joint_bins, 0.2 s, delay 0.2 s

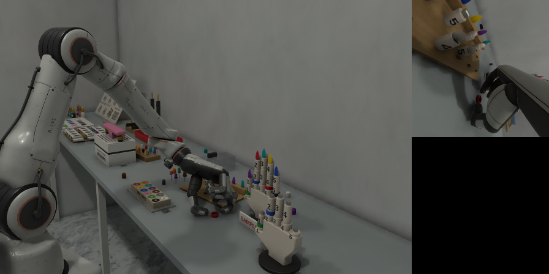R joints 3 18 118 -87 70 58, 515 -228 5, -43 -45 -79, 68 -74 5, 19, tips 23 37 154, 25 93 157, 9 62 104, -14 58 90, -31 56 81. Torso joints 353. Base. Camera -328 -705 508, 82 50 -26, 53 -85 2

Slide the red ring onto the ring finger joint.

137 114 138 138 101 139 37 128 128 128 128 128 128 128 128 128 128 128 129 129 128 129 128 128 128 128
